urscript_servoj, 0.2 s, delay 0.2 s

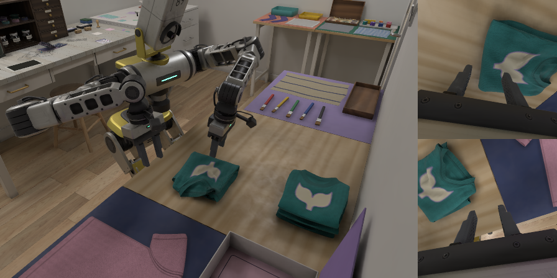R joints 117 73 -94 123 -78 96 -132, 365 -287 130, 17 3 -98, 6 -100 -3, 40. L joints 112 0 -107 73 -54 82 84, 418 -66 75, -16 -4 -99, 30 -96 -1, 56. Torso joints 240. Base. Camera 951 -683 660, -56 61 -56, 73 68 1
servoj([2.0379, 1.2810, -1.6319, 2.1515, -1.3569, 1.6810, -2.3086]) # right
rq_move(162) # right
servoj([1.9529, -0.0063, -1.8755, 1.2792, -0.9429, 1.4314, 1.4634]) # left
rq_move(124) # left
set_torso([0.240])
set_base([0.000, 0.000, 0.0000])

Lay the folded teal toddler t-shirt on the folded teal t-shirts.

servoj([2.0423, 1.2847, -1.6278, 2.1533, -1.3476, 1.6898, -2.2983]) # right
servoj([1.9531, 0.0040, -1.8736, 1.2983, -0.9404, 1.4198, 1.4766]) # left
set_base([0.000, 0.000, -0.0005])
